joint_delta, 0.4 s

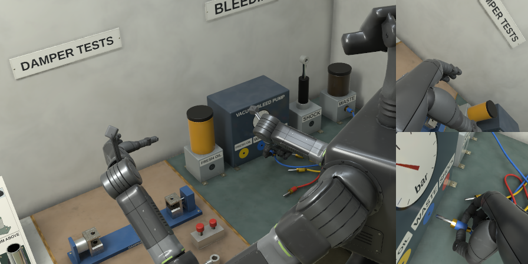R joints 23 12 -5 78 -21 -96 118, 504 -387 37, 38 -1 -93, -39 -91 -14, 3, tips 18 34 106, 18 59 108, 7 46 62, -10 44 56, -22 43 50. L joints 38 25 -9 94 68 -61 66, 589 141 386, 14 -97 -17, -96 -18 21, 96, tips 15 12 123, 21 -106 124, 4 -106 125, -13 -107 122, -28 -104 102. Torso joints 397. Base. Camera -274 889 1124, 55 -63 -54, -79 -61 -8

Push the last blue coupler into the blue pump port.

R531500502457505501490497t502514492i503485490m500500500r499500499l500499501 L500500500500500500500500 B500500500
